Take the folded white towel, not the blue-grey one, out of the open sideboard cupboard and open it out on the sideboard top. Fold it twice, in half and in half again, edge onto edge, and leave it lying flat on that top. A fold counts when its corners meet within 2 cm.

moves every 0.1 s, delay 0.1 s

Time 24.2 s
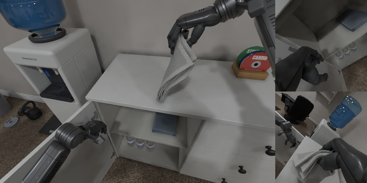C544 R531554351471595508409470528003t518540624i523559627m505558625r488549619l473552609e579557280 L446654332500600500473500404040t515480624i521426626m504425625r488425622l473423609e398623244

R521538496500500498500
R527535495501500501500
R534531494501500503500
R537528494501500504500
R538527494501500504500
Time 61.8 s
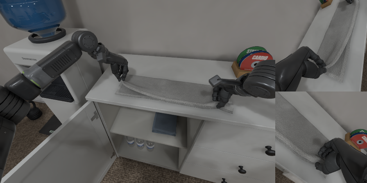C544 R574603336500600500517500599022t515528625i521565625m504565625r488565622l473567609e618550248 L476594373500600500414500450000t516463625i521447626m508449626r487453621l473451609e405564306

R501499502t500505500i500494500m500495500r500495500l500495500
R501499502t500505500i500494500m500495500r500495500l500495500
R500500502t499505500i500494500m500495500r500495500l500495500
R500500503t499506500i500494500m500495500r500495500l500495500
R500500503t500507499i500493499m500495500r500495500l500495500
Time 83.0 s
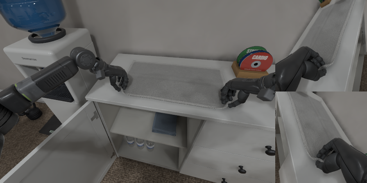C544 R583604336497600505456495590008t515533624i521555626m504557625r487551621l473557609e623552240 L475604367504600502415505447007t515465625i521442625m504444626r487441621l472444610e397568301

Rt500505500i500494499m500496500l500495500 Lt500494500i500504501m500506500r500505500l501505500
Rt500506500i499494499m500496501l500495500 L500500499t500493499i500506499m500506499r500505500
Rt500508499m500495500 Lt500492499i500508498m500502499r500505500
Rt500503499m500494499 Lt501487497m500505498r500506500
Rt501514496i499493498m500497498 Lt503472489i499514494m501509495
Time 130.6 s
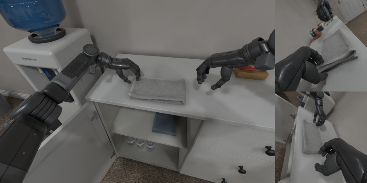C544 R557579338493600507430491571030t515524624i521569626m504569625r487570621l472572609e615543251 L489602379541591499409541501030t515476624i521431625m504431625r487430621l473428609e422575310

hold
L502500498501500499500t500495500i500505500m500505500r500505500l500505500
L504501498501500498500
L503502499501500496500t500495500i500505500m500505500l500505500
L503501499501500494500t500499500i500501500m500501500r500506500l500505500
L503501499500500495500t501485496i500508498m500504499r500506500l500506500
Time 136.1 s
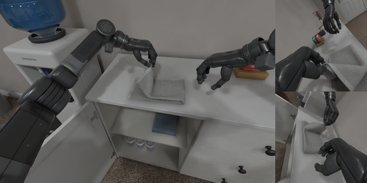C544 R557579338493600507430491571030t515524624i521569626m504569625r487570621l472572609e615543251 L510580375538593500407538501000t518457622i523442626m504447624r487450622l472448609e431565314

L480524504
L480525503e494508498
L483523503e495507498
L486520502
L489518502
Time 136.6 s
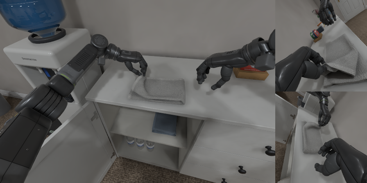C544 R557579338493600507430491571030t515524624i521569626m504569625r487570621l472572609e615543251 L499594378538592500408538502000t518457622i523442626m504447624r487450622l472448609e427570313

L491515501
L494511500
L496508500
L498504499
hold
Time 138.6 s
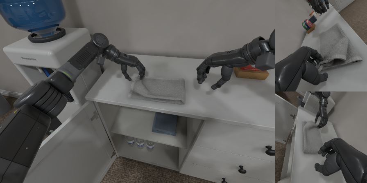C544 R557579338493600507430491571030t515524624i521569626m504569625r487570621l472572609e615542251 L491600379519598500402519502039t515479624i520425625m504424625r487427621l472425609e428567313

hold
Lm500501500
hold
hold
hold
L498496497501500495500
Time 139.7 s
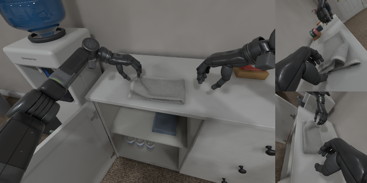C544 R557579338493600507430491571030t515524624i521569626m504569625r487570621l472572609e615542251 L490596377540592500408540502036t515479624i521428625m504428625r487427621l472425609e421572311

L497499475500500492500e475515486
L501502476500500495500e481513488
L506505482500501497500e490510492
L511505487
L513504490
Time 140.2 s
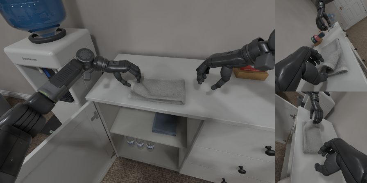C544 R558579338493600507430491571030t515524624i521569626m504569625r487570621l472572609e616543251 L490597367550587500413550502036t515479624i521428625m504428625r487427621l472425609e409580305

L513501489
L510499488
L506498486
L502498485
L499498483
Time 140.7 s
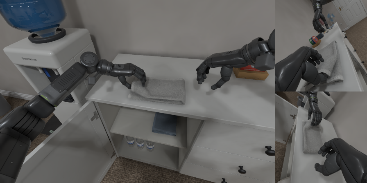C544 R557579338493600507430491571030t515524624i521569626m504569625r487570621l472572609e615543251 L495598361550587500413550502036t515479624i521428625m504428625r487427621l472425609e408582303

L497497483
L496497482
L495497482
L494497481
L493497481
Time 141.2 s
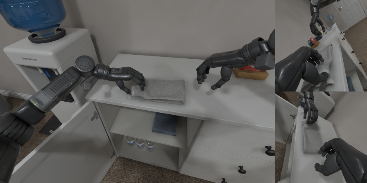C544 R558579338493600507430491571030t515524624i521569626m504569625r487570621l472572609e615543251 L494597354550587500413550502036t515479624i521428625m504428625r487427621l472425609e401583299

L492496481e484496490
L490496482499499501500
L488494485499498502500
L485489496499494505500
L483485508499490509500
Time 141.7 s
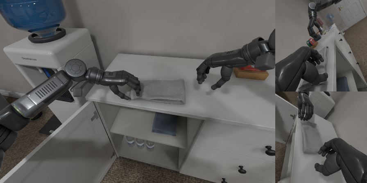C544 R558579338493600507430491571030t515524624i521569626m504569625r487570621l472572609e615543251 L489595345548587500413548501036t515479624i521428625m504428625r487427621l472425609e392580293

L483484517499488512500
L484487522499489513500
L488490529499490513500
L493494534498492511500
L496496532498494509500
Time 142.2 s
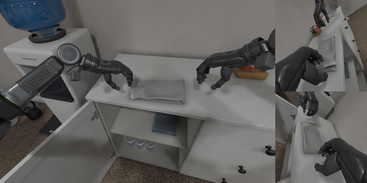C544 R558579338493600507430491571030t515524624i521569626m504569625r487570621l472572609e616543251 L480590356528596506406529482036t515479624i521428625m504428625r487427621l472425609e392572296

L497498525499496507500
L498497514500497505500
L499498505
hold
hold
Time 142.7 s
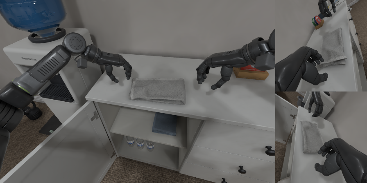C544 R557579338493600507430491571030t515524624i521569626m504569625r487570621l472572609e615543251 L478589365519598505405520476036t515479624i521428625m504428625r487427621l472425609e399569302

hold
L502501502501502497500t500495500i500504500m500505500r500505500l500506500
L503503505501505493500
L505507510501508489500i500504500m500505500l500506500
L506509514502509486500t500496500i500504500m500504500r500504500l500504500
L507511516503510485500t500496500i500504500e520514508
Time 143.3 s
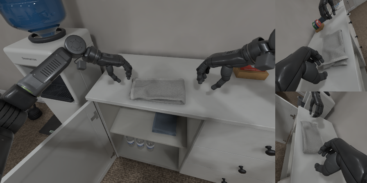C544 R558579338493600507430491571030t515524624i521569626m504569625r487570621l472572609e615543251 L480591368528596505406528482027t515475624i521432625m504433625r487432621l472431609e401572303

L507511515503510485500t501491498i499504499m500503499
L508512512502509486500t500499500i500501500m500501500
L509515509501508489500t501492498i500504499m500503499
L508515505501506492500t501483494i500509497m500505498
L506513502501504495500t499503501i500499501m500499500
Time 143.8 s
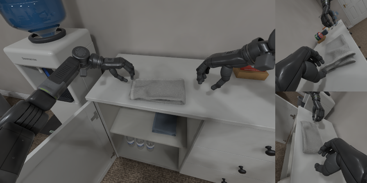C544 R557579338493600507430491571030t515524624i521569626m504569625r487570621l472572609e615543251 L485597375551586501414551499017t516468624i521436625m504437625r487435621l472433609e413579306

L503509500
L502504500
L501501499
hold
hold
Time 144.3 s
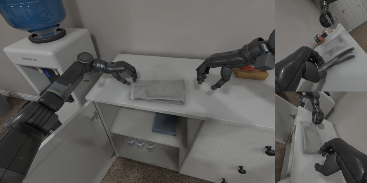C544 R557579338493600507430491571030t515524624i521569626m504569625r487570621l472572609e615543251 L487602376555583500417555502020t514471624i521436626m504436625r487435621l472433609e417581307

hold
L502500499499500501500
L504501499
L506500498
L507500497t501500500
L507500497
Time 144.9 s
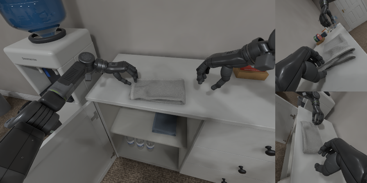C544 R558579338493600507430491571030t515524624i521569626m504569625r487570621l472572609e615543251 L488602376554584499416554501020t515470624i521436626m504436625r487435621l472433609e418581308

L506500497
L503499498500499500500
Lt500502500
L500499499
hold
Lt500502501
L500499499500500501500t500497501i500506500m500504501r500504500l500505500
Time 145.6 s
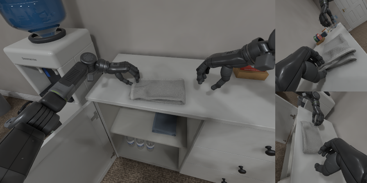C544 R557579338493600507430491571030t515524624i521569626m504569625r487570621l472572609e615543251 L490602375554584499416554501019t515470624i521436626m504436625r487435621l472433609e418582307

L500499499500500503500m500504500
L501499499500500506500t500495500i500507500m500505500r500505500
L502498499500500507500t500494500i500507500m500506500r500505500l500504500
L502497499500500508500t500494500i500507499r500505500l500504500
L501498498500500509500t500494500i500509499m500506500r500505500l500504500
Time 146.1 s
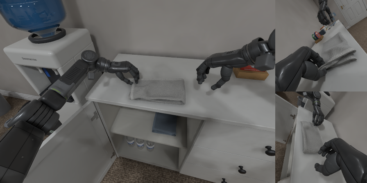C544 R558579338493600507430491571030t515524624i521569626m504569625r487570621l472572609e615543251 L490602375548587499413548501010t515466625i521442627m504441626r487440621l472439609e418580308

L501498499500500508500t500492499i500509498m500507499r500505500l501505500
L500499499500500506500t500490499i500509498m500507499r500505500
L500499499t500495499i499505499m500508499r500505500l500505500
L500499499500500502500t500492498i499506498m500504498r500506500l500506500
Lt502476492i498514495m501508496
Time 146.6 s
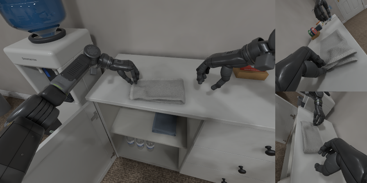C544 R557579338493600507430491571030t515524624i521569626m504569625r487570621l472572609e615543251 L490602375538592499408538501004t515464626i522446627m504445627r487448622l473445609e419576309

Lt504461483i498521491m501511494
Lt506452474i497526487m501514492
hold
Lm503513493
hold
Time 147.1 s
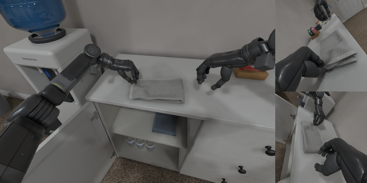C544 R557579338493600507430491571030t515524624i521569626m504569625r487570621l472572609e615543251 L490602375537593499407537501000t514462626i521447627m501449625r487453622l473451609e419576310

hold
L500498498
L500495498
L499492499
L500490499
L500491499
L500492499
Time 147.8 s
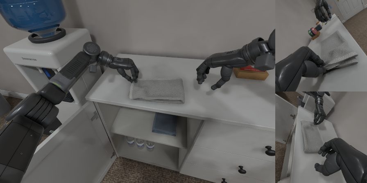C544 R557579338493600507430491571030t515524624i521569626m504569625r487570621l472572609e615543251 L490599375537593499407537501000t515462626i521447627m501450625r487453622l473451609e419575310

hold
L500497499
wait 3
Lt503471487i497526488
Lt497502498
hold
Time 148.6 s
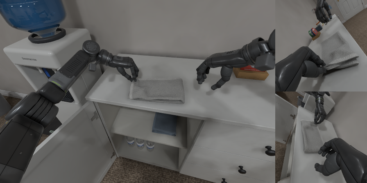C544 R558579338493600507430491571030t515524624i521569626m504569625r487570621l472572609e615543251 L490598375537593499407537501000t515463626i522448626m502451625r487453622l473451609e419574310

hold
hold
hold
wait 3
Lt500496498i500493503m500491501r501492500l499493500
hold
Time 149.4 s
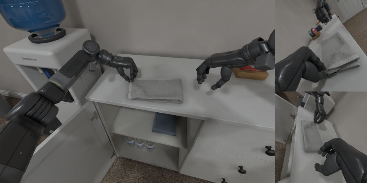C544 R557579338493600507430491571030t515524624i521569626m504569625r487570621l472572609e615543251 L490598375537593499407537501001t512476626i520461621m504458620r487453622l472451609e419574310

Li500493502m500490502r501492500l500493500
Li500493502m500488503r500492500l500491500
Li500493503m500488504r499492500l500491500
Ll500494500
Li500493502
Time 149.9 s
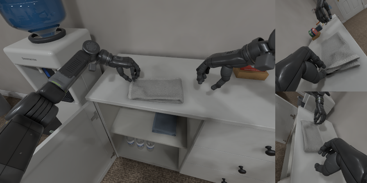C544 R557579338493600507430491571030t515524624i521569626m504569625r487570621l472572609e615543251 L490598375537593499407537501010t511472624i520452625m504442624r488440621l472438609e419574310

Li501493501
Li501492501
Li501492501
Li500492501
Li500494500
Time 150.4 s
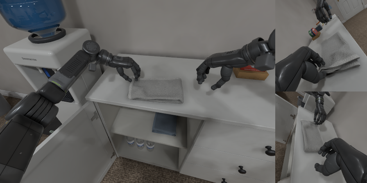C544 R557579338493600507430491571030t515524624i521569626m504569625r487570621l472572609e615543251 L490598375537593499407537501018t512472624i521440627m504438625r487437621l472436609e419574310

Li500497499
Li500500499
L499497499i500503499
L498497499
L497497499i500502499
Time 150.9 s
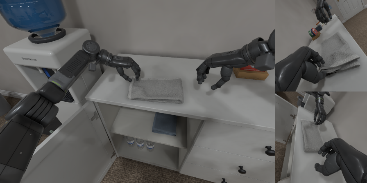C544 R557579338493600507430491571030t515524624i521569626m504569625r487570621l472572609e615543251 L490598375537593499407537501020t512472624i521436626m504438625r487437621l472436609e419574310

L498498499
L499498499
hold
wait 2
L498498502501500499500
L496498506501499499500
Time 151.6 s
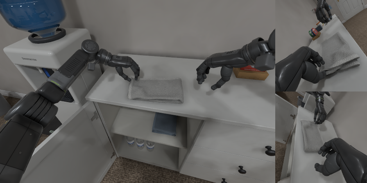C544 R557579338493600507430491571030t515524624i521569626m504569625r487570621l472572609e615543251 L489597376537593499407537501019t512472624i521438625m504438625r487437621l472436609e419574310

L495498514500495497500
L496499520500491495500e506497503
L496500526501488493500
L496501527502487493500
L498501522501489494500
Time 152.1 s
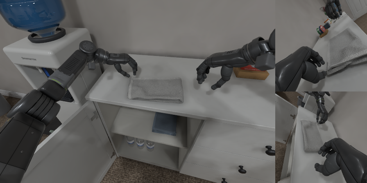C544 R557579338493600507430491571030t515524624i521569626m504569625r487570621l472572609e615542251 L487597386544590505411545489019t512472624i521438625m504438625r487437621l472436609e421573311

L499501515501492495500
L500499507
hold
L500498499
hold
hold
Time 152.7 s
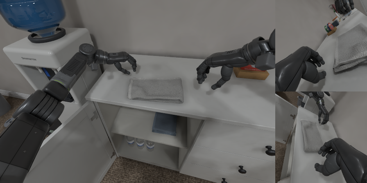C544 R557579338493600507430491571030t515524624i521569626m504569625r487570621l472572609e615542251 L487598392549587510415550482019t512472624i521438625m504438625r487437621l472436609e424574311

hold
hold
L500497498
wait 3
L500499494500500501500t503499500i500497500m500498500r500498500l501497500
L499500488499500503500
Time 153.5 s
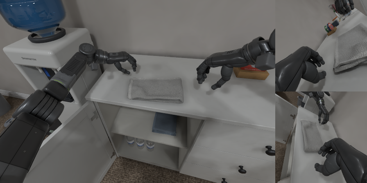C544 R557579338493600507430491571030t515524624i521569626m504569625r487570621l472572609e615542251 L487597392548587510415550482019t512472624i521438625m504438625r487437621l472436609e423574311

L498501480499500506500i500498500
L498502476498500507500
L498503475498500507500
L499504479499500506500
L500506486
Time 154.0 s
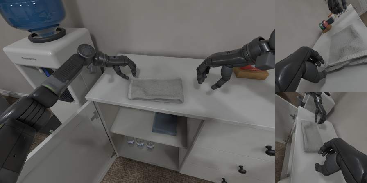C544 R557579338493600507430491571030t515524624i521569626m504569625r487570621l472572609e615542251 L486599382539592508410540480020t514471624i521436625m504436626r487435621l473433609e413576307

L500507494499500501500
L500507498
L500504499500500500500
hold
hold
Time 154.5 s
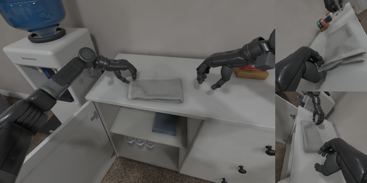C544 R557579338493600507430491571030t515524624i521569626m504569625r487570621l472572609e615542251 L486602379537593508410538480020t514471624i521436625m504436626r487435621l473433609e411578306

hold
L500500499
hold
L500500499
L500501499t501500501
Le501497501
hold
Li500501500
Lt501502500
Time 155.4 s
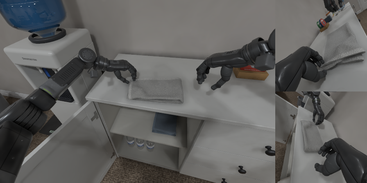C544 R558579338493600507430491571030t515524624i521569626m504569625r487570621l472572609e615543251 L485603380537593508410538480019t515469624i521435625m504436626r487435621l473433609e410577306

L501501499500500499500t501498500i500503500m500503500r500503500l500502500
L501501499501500495500t500495500i500505500m500506500r500505500l500504500
L501502499502500490500t500496500i500506500l500504500
L501502499504500486500t500496500i500506500m500506500r500505500l500504500
L501502499504500484500t500496500i500506499m500506499r500505500l500504500
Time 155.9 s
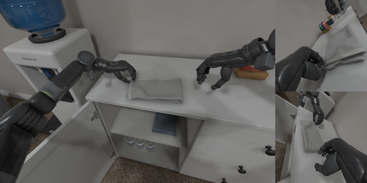C544 R557579338493600507430491571030t515524624i521569626m504569625r487570621l472572609e615543251 L486603380545589509413546481009t515465624i521440626m504441626r487440622l473437609e410580305

L501501500503500487500i500507499m500506499r500505500l500504500
L502500500502500492500t500496500i500507499m500506499r500505500l500504500
L502499500501500496500t500496500i500506500m500505500r500505500l500504500
L502498499t500495500i500507499m500505500r500505500l500504500
L502498499500500499500t500493500i500508499m500506500r500505500l500504500
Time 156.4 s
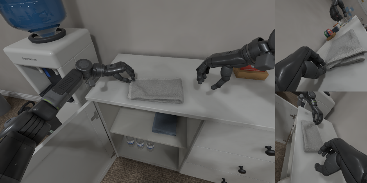C544 R558579338493600507430491571030t515524624i521569626m504569625r487570621l472572609e615543251 L487603380559580512422560483001t515462625i522445627m504448626r487448622l472443609e410586302

Lt501490497i499508498m500503499r500505500l500506500
Lt502473489i498516494m501507496l500506500
Lt505459479i497524489m501512493
Lt506456475i496527487m501513493
Lt506458476
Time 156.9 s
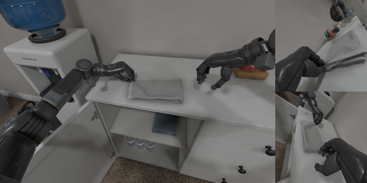C544 R558579338493600507430491571030t515524624i521569626m504569625r487570621l472572609e615543251 L487603380560579512422561483000t515459625i522447627m506451626r487453622l472451609e410587302

Li496527487
L500500499
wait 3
L500497499
L501495499
L501492500
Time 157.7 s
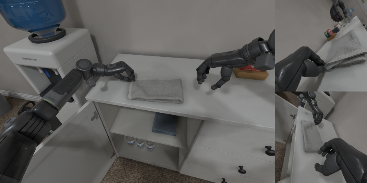C544 R558579338493600507430491571030t515524624i521569626m504569625r487570621l472572609e615543251 L487602380560579512422561483000t515457625i522447627m507451626r487453622l472451609e410587302

L501491500
L501491500
L501492499
hold
hold
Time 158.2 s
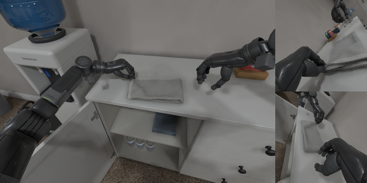C544 R557579338493600507430491571030t515524624i521569626m504569625r487570621l472572609e615543251 L488599381559579512422561483000t515457625i522447627m507451626r487453622l472451609e410585303

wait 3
L500498499
hold
hold
L500500499
L499502499
L499505500
L499506500
L499506500
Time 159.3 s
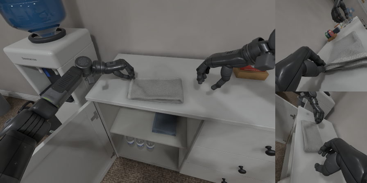C544 R558579338493600507430491571030t515524624i521569626m504569625r487570621l472572609e615543251 L488600381560579512422561483000t515457625i522447627m507451626r487453622l472451609e411585303

L499504499
hold
L500500499
hold
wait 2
L500498500500500502500t505465480i497523489m498510494r500497500l499498501
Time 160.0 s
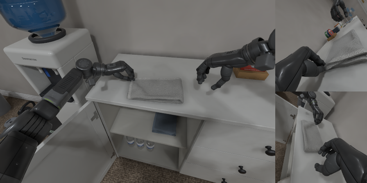C544 R558579338493600507430491571030t515524624i521569626m504569625r487570621l472572609e615543251 L487602381560579512422561483000t515457625i522447627m507451626r487453622l472451609e411586303

L500497500500500503500t502486492i498507496m498498498r500492500l498490501
L501496500499500505500t501514500i499488499m499485501r499483501l499479501
L501497500499499506500t501523501i500483500m500480501r500481500l501478500
L501496501499499506500t501526501i500481499m501482500r501487500l501487499
L501496501499500506500t500515500i500489499m500487499r501490499l502493499
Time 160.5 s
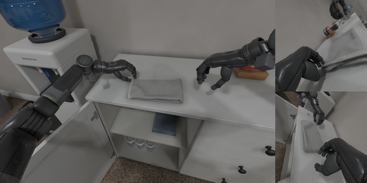C544 R557579338493600507430491571030t515524624i521569626m504569625r487570621l472572609e615543251 L487602382553584512418555482022t515471625i521433626m504436626r487435622l471430610e411584304

L501495501498500507500t500506500i500497499m500493500r500494500
L501496500498500507500i500501500m500497500
L501495501499500505500t500499500r500498500l500499500
L502496501m500501500
L501495503500500501500
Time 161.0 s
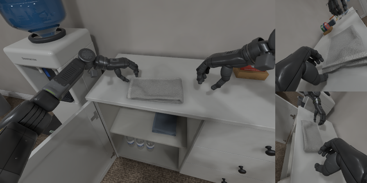C544 R557579338493600507430491571030t515524624i521569626m504569625r487570621l472572609e615543251 L487601382545589510413546481038t515480624i521427625m504427625r487428622l473425609e413579306

L501496503
L501495503
L501496502
L500497502
hold
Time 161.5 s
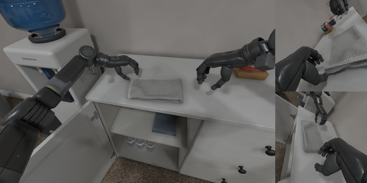C544 R557579338493600507430491571030t515524624i521569626m504569625r487570621l472572609e615543251 L488599384544589509413545481036t515479624i521427625m504428625r487427622l473425609e415578308

L500498499
L500498499
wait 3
R490504501500497499500 L500498501
R479510503500494498500 L499497504500500499500
R466517507500489496500 L499496509501500498500
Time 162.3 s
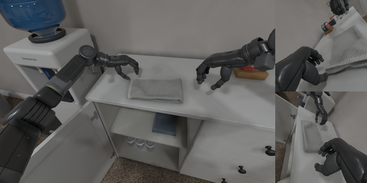C544 R556580338494600507429491570030t515524624i521569626m504569625r487570621l472572609e615543252 L488599385544589509413545481036t515479624i521427625m504428625r487427622l473425609e416577308

R458522509501486495500 L499495512501500498500
R453525510501484495500e468510533 L499494513501500498500
R455526509501484495500e467509530 L498495512501500498500
R463524506501487496500 L499495509501501498500
R475523503501491498500 L500496505
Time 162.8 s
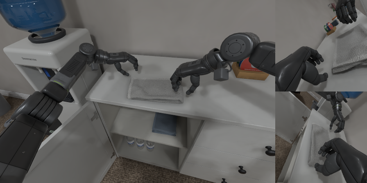C544 R536591343500600506414497551030t515524624i521569626m504569625r487570621l472572609e602547266 L487597391547587510415549481036t515479624i521427625m504428625r487427622l473425609e423574311

R488520501
R497516500500499500500
hold
R500499499
R495490499
